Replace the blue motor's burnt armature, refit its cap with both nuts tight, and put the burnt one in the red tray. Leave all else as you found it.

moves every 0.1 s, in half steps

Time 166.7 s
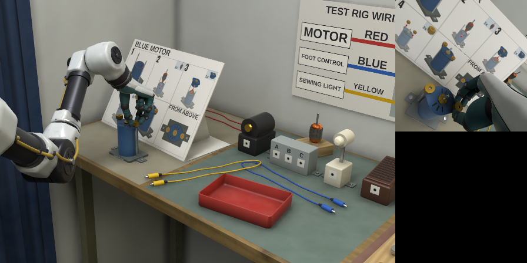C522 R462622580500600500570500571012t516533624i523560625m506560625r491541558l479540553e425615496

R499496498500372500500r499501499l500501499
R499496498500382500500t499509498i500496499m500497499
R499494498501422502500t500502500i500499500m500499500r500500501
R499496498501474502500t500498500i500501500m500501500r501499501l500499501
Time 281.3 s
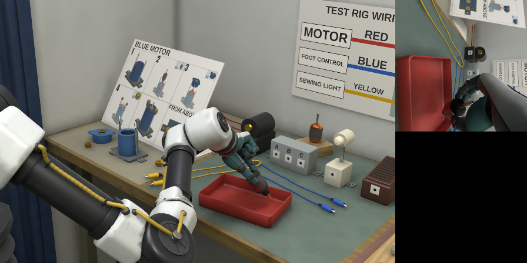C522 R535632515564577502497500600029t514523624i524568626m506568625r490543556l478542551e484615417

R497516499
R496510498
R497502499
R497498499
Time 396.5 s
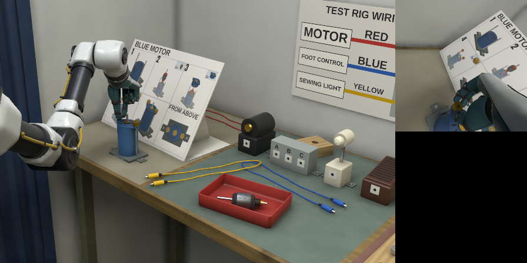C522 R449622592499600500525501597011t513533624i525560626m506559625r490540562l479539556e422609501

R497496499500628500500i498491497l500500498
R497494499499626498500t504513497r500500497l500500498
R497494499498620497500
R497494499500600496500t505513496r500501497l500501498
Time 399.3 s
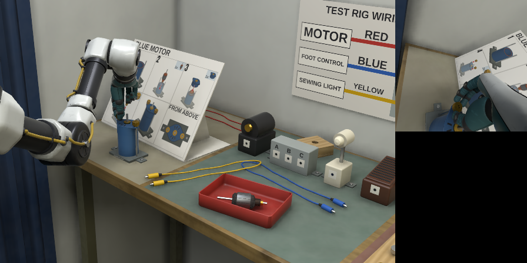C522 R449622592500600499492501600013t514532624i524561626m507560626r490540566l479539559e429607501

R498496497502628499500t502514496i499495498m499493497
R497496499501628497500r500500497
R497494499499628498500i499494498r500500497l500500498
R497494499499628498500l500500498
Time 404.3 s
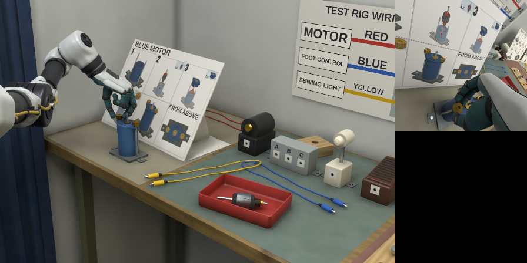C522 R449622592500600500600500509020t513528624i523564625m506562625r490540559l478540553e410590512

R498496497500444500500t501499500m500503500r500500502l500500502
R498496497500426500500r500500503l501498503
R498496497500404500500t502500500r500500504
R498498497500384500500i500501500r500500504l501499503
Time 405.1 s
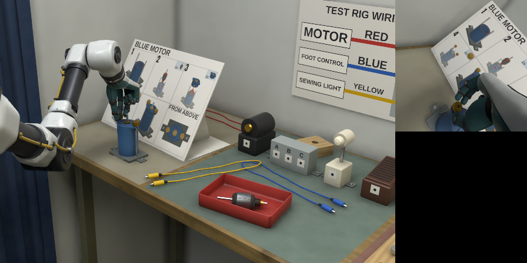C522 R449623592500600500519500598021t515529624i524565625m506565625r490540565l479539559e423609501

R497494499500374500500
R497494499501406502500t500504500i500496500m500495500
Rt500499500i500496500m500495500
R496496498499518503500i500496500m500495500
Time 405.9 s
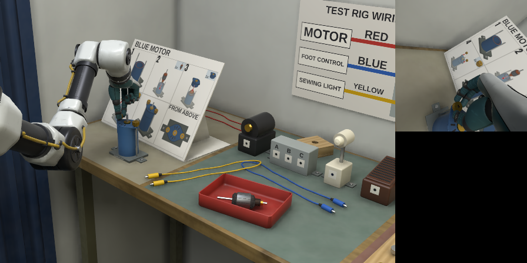C522 R449622592499600500516500599012t514533624i524562625m506560625r490541564l479539558e424609501

R497496499500630500500i499494498m500494497r500500497l501501497
R498494501501628497500t503511497r500500497l501500497
R498494501501626497500
R498494501498610497500r499500497l500500498
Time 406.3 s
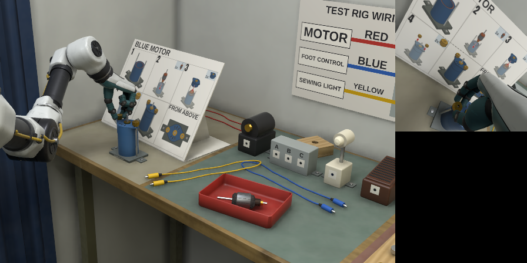C522 R449623592499600500578501563012t514533624i524561625m506559625r491540561l480540555e412604505

R497494499499584498500
R500494500499566498500
R500494500501556497500t503513496r500501498l500501498
R500494500501552497500
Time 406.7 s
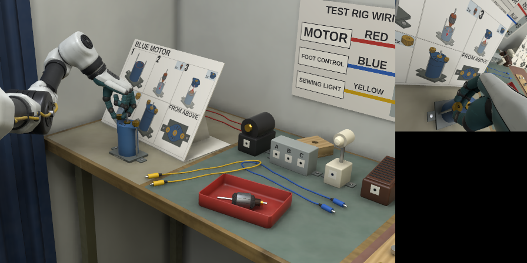C522 R449623592499600500599501514012t514532624i524560625m506559625r490540559l479540553e410590512

R499494498502536499500
R499492498500520500500t504513496i499496499r500501499l500501499
R499494498500506500500
hold
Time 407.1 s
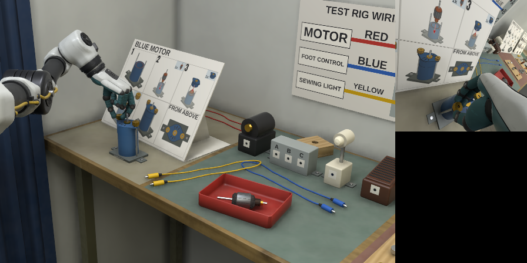C522 R449623592500600500600500493012t514533624i524560625m506559625r490541557l478541551e410581514

Rr500501499
hold
Rt503507498i499497499m500497499
Rt500501500i500499500m500499500r500499500
R500494500500492500500t500498500i500502500m500502500
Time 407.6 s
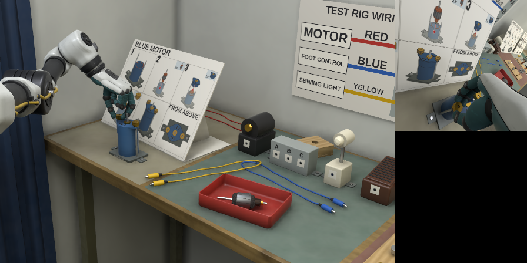C522 R449623592500600500600500494013t513531624i524561625m506559625r490542556l478541551e410582514

R500494500500474500500t500497500i500504500m500504500
R499494498500458500500
R500496496500450500500i500501500
R499496494502448499500t500499500
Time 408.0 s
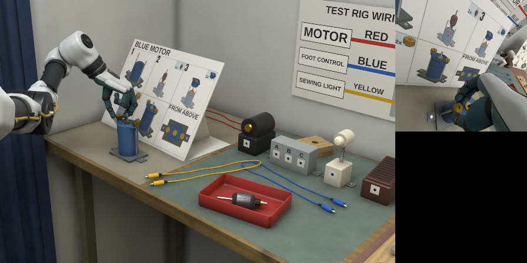C522 R449622592499600500598501520019t514529624i524564625m506563625r490541557l478541551e410592511

R498496497502430499500t501499500i500500501m500502500r500499502l500500503
R498496497500406500500i500501500
R499496498499386498500r500501504l500499503
R499496498500378500500i500501500r500500504l500500503
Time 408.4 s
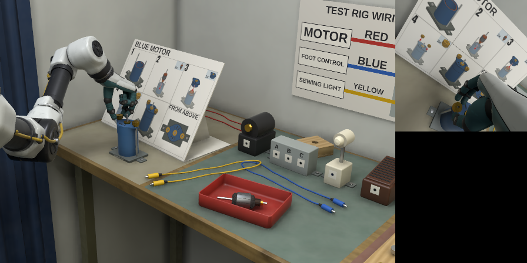C522 R449622592499600499575501566021t514528624i524564625m506565625r490541559l478541554e414605504

R499496498502374499500r500499504l501498503
R499494498502372499500r500498503l501499504
R496496498500370500500t501505500i500495500m500495500r500500504l501498504
R497494499500372500500
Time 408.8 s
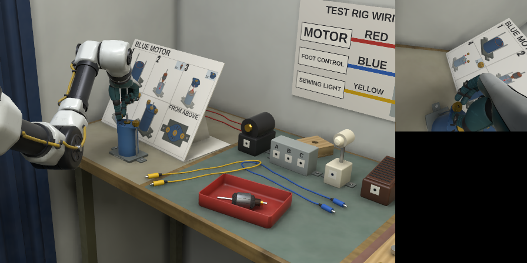C522 R449623592501600500502500600020t515529624i524564626m506564625r490539564l479539558e427608501

R499494498501398502500i500494500m500495500
R499494498501444502500t500499500i500494500m500495500
R498494497499506503500i500499500m500495500
R496496498498566501500m500495500
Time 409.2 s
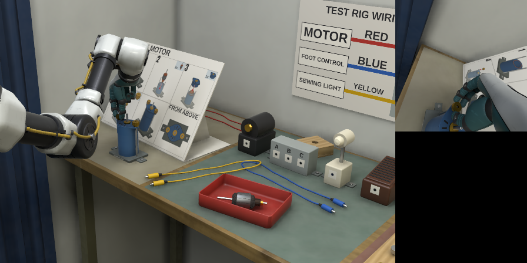C522 R449622592500600500466500594015t515529625i524561626m507558626r490540566l479539560e434602503

R495498496500606500500t500506499i499495499m500499499
R497496495500624500500t501511498i499492498m499497498r500500498l500500498
R498496497500628500500t501515496i499491497m499494496r500500497l501500497
R499496498499630498500t502513496m499492496
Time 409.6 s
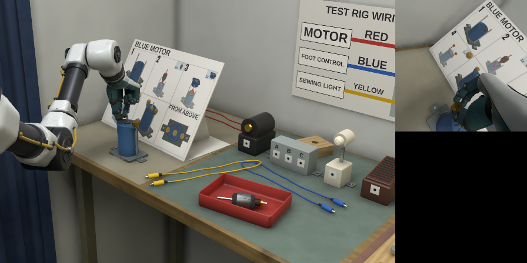C522 R449622592499600500542501591011t514532624i525559626m506558625r491540563l479539558e421609501

R497496499499628498500i498492497r500500497l501500497
R497496499501626497500m500494497r499500497
R497494499501612497500m500495498l500500497
R497494499500588496500t504513496r500500497
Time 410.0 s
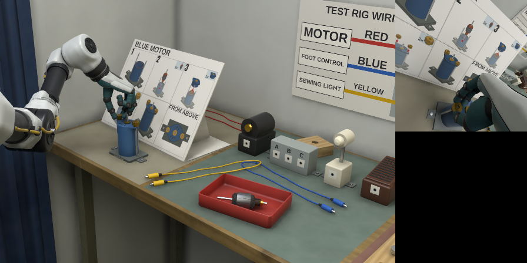C522 R449622592499600500593501536011t513532624i524558626m506558625r490540560l479539555e411601507

R499494498499568498500
R499494498500558500500r500501497l500501498
R497494499500554500500t504512497i498494498m500496498
R499494498499542498500t502505499i499497499m500498499r500500499l500500499
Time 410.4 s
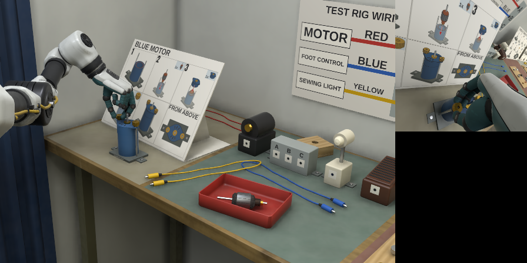C522 R449623592500600500600500499011t513532624i524558626m506558625r490541557l479540552e410587513

Rt500499500i500501500m500501500r500499501l500499501
R499494498500494500500t500498500i500503500m500502500
R497496499500470500500t500496500i500505500m500505500
R498496497500454500500r500500501
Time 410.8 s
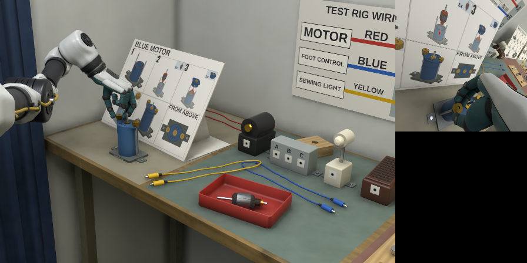C522 R449622592500600500600500505018t513528624i524562626m506561625r490540559l478539553e410586513

R498496497500448500500
R500496496502446499500t501501500i500503500m500503500r500500502l500500503
R498496497500428500500
R498496497500404500500t502501500r500501504l501500503
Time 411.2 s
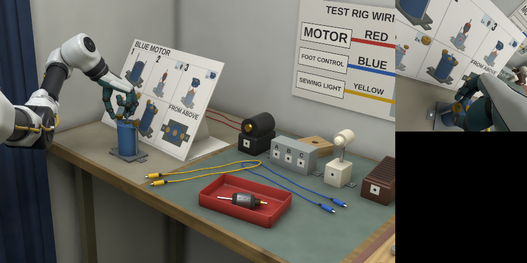C522 R449622592499600500589501546022t514528624i524565626m506565625r490540561l478539556e411599508

R498496497500384500500m501501500r500501504
R499496498502376499500l501500502
R499496498502372499500
R497494499500372500500t500502500i500497500m500498500r500500502l500501502
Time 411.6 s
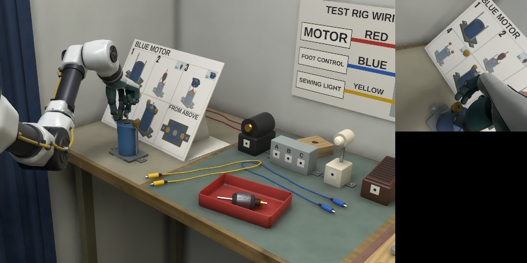C522 R449623592500600500529500596022t515528624i524566626m507565625r491541564l479539558e420609501

R497494499500370500500t500505500i500494500m500495500
R497494499501372502500
R498494497501406502500t500504500i500494500m500495500
R498494497501452502500t500499500m500495500
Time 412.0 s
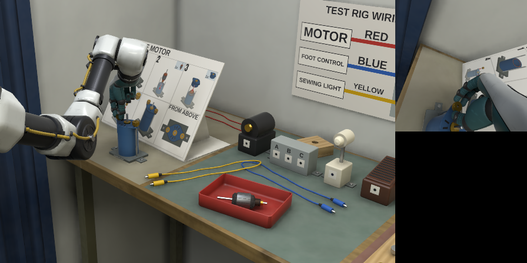C522 R449622592500600500460500591014t515531625i525561626m507560625r491540566l479539559e433603502

R496496498500520500500i499498499m500495500
R496496498500576500500t500505498i499496498m500499499
R498496497500614500500t501512497i498494498m499498498r499500498l500500498
R498496497501626502500t502516496i499493498m499496497r500500497
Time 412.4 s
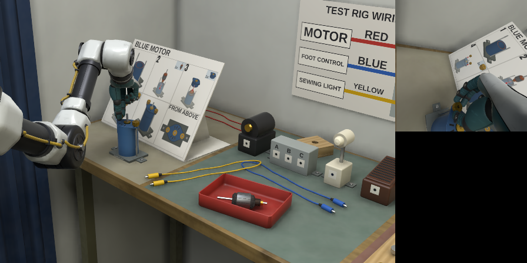C522 R449622592500600500496500600013t514531624i524560625m506560625r490540565l479539559e428608501

R499496498500628500500m499494497l501500497
R499496498500630500500t502513496r500500497
R497494499499628498500i498492497r500500497l501501498
R498494501499626498500l500500498
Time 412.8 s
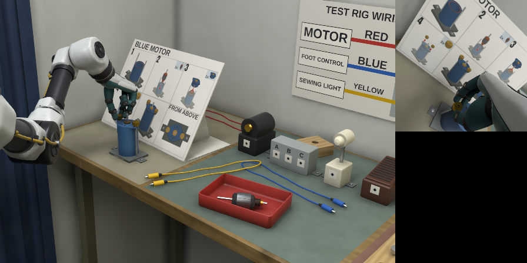C522 R449623592498600500571501570011t514533624i525559626m506559624r490540562l479540556e414606504

R500494500500608496500r500500497l500500498
R499494498501584497500
R499494498501564497500t504513496i498494498r500501497l500501498
R499494498500556500500
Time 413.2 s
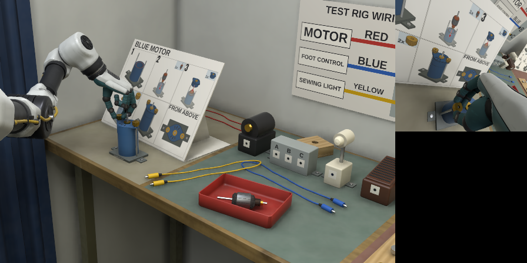C522 R449623592500600500599500515011t513532624i524559625m505559624r491541558l479540553e410594510

R499494498499554498500
R499494498500538500500t505513496r499501498l500501498
hold
R501494497500504500500
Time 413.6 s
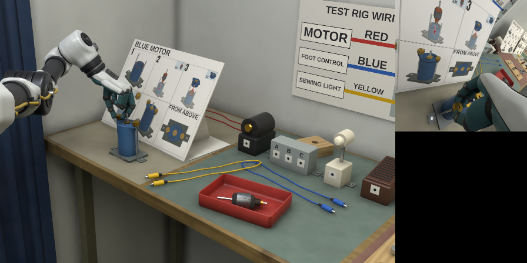C522 R449623592500600500600500494011t514532624i524559625m505559624r490542556l478542551e410582514

hold
Rr500502499
R499494498t502508498i500496499m500498499r500501500
Rt500501500i500499500m500499500r500499500
R499494498500494500500t500498500i500502500m500502500r500499500
R499494498500476500500t500496500i499504500m500504500
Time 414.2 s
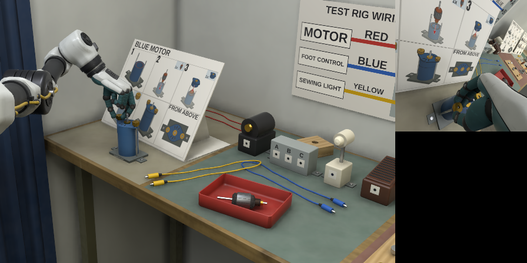C522 R449622592500600500600500494013t514531624i524559626m505559625r490542556l478542551e410582514

R499496498500458500500
R498496497500448500500
R500496496502448499500t501500500i500503500m500502500r500500503l500499501
R498496497500434500500r500499503l500498505
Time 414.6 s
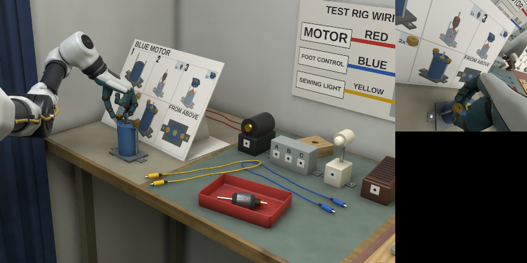C522 R449622592499600500598501520020t514528624i523563625m505563625r490542556l478542551e411595510

R498496497500412500500m501502500r500499507l500499504
R498496497500388500500l500499503
R498496497502376499500m501501501l501500502
R499496498502372499500r500500502
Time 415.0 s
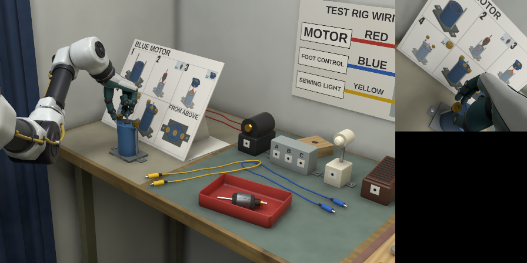C522 R449623592499600500562501578021t514528624i523565625m506565625r490541563l478540556e416608503

R499496498502372499500r500500502l500500502
R497496499500372500500t501505500i500495500m500495500r500500503l500499503
R496494498500370500500m500494500
R497492499501392502500i500495500m500494500
